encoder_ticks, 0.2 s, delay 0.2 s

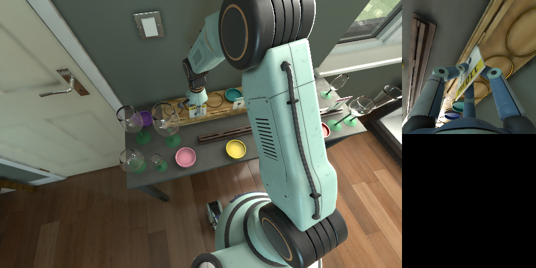R joints -11 36 99 -2 39 13, 489 101 79, -1 0 -100, 100 -1 -1, 0, tips 0 -8 146, 5 4 145, -5 4 146. Torso joints 286. Base. Head -14 62. Camera 34 195 717, 45 -11 -88, -24 -97 0
1920,2457,3176,2023,2487,2201,0,0,-8,146,5,4,145,-5,4,146,286,0,0,2048,1891,2756

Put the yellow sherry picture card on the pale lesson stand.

1920,2458,3177,2023,2485,2201,0,0,-9,146,5,5,145,-5,5,146,286,0,0,2048,1893,2756
